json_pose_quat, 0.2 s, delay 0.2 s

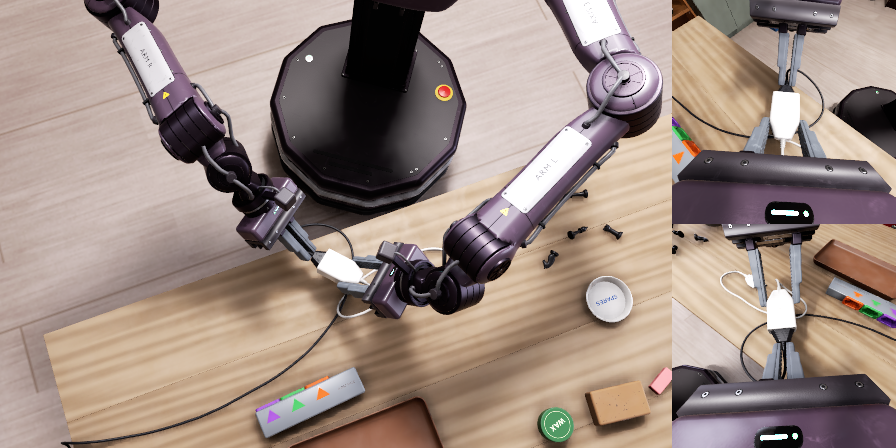R 587 -15 58, 29 66 -69, 95 -27 14, 7. L 610 72 67, -7 -68 -73, -96 25 -14, 41. Camera 881 65 1236, -28 -3 -96, -25 97 4
{"right": {"position": [0.587, -0.015, 0.058], "rotation": [0.182, -0.716, -0.577, -0.347], "gripper": 0.007}, "left": {"position": [0.610, 0.072, 0.067], "rotation": [0.245, 0.546, -0.753, 0.272], "gripper": 0.041}}

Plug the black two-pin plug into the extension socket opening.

{"right": {"position": [0.586, -0.016, 0.057], "rotation": [0.185, -0.712, -0.579, -0.351], "gripper": 0.000}, "left": {"position": [0.609, 0.072, 0.066], "rotation": [0.246, 0.546, -0.752, 0.274], "gripper": 0.031}}
